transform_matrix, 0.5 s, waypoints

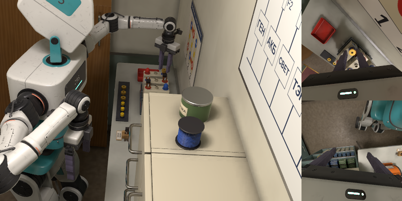R 261 -270 288, 0 0 -100, 0 100 0, 128. L 397 612 186, 0 0 -100, 92 -40 0, 36. Base. Camera 626 -1148 1253, -13 80 -59, 97 22 9
right matrix: -1.000 0.001 0.001 0.261 0.001 1.000 0.001 -0.270 -0.001 0.001 -1.000 0.288; gripper: 0.128
left matrix: 0.398 0.917 0.000 0.397 0.917 -0.398 -0.002 0.612 -0.001 0.001 -1.000 0.186; gripper: 0.036
base: 0.000 0.000 0.000

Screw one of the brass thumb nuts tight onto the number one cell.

left matrix: -0.654 0.756 0.003 0.398 0.756 0.654 0.002 0.611 -0.001 0.004 -1.000 0.188
